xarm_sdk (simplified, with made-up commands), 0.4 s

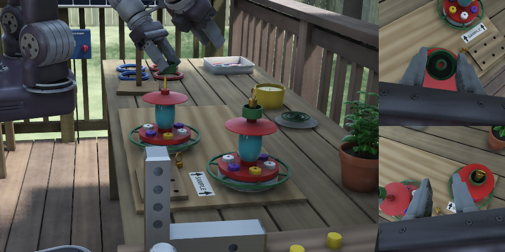R 389 -426 348, 67 19 -72, 27 -96 0, 34. L 369 -227 250, 36 -59 -72, -85 -52 0, 46. Camera -167 -1448 557, 42 84 -34, 90 -43 2
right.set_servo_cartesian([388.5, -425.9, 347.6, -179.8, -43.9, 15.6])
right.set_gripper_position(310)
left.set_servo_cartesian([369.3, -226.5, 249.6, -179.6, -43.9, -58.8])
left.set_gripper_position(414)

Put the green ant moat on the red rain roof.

right.set_servo_cartesian([389.1, -425.9, 347.4, -179.8, -43.9, 15.6])
left.set_servo_cartesian([361.7, -228.5, 247.7, -180.0, -43.8, -58.7])
left.set_gripper_position(299)
